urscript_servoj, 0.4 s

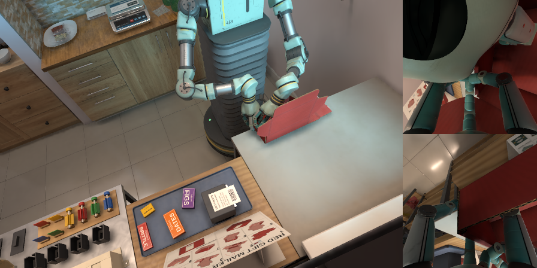R joints 52 27 -80 106 72 -105 78, 471 -89 805, 29 1 -96, 81 52 25, 42, tips 0 -29 147, 25 15 147, -25 14 146. L joints 42 4 -44 81 79 -94 16, 534 -91 862, 12 -56 -82, -48 68 -54, 0, tips 0 6 135, 6 -3 140, -5 -3 140. Torso joints 424. Base. Camera 1108 -426 1802, -57 6 -82, 32 93 -16
servoj([0.9028, 0.4684, -1.3978, 1.8568, 1.2539, -1.8322, 1.3599]) # right
rq_move(180) # right
set_thumb([0.000, -0.029, 0.147]) # right
set_index([0.025, 0.015, 0.147]) # right
set_middle([-0.025, 0.014, 0.146]) # right
servoj([0.7369, 0.0770, -0.7711, 1.4072, 1.3825, -1.6355, 0.2749]) # left
rq_move(255) # left
set_thumb([0.000, 0.006, 0.135]) # left
set_index([0.006, -0.003, 0.140]) # left
set_middle([-0.005, -0.003, 0.140]) # left
set_torso([0.424])
set_base([0.000, 0.000, 0.0000])

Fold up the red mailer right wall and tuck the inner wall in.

servoj([0.9032, 0.4691, -1.3978, 1.8586, 1.2546, -1.8333, 1.3612]) # right
rq_move(179) # right
set_middle([-0.025, 0.015, 0.146]) # right
servoj([0.7509, 0.0832, -0.7760, 1.4343, 1.4032, -1.6638, 0.3150]) # left
rq_move(240) # left
set_thumb([0.000, 0.001, 0.133]) # left
set_index([-0.013, 0.012, 0.122]) # left
set_middle([0.014, 0.013, 0.121]) # left
set_base([0.000, 0.000, 0.0001])
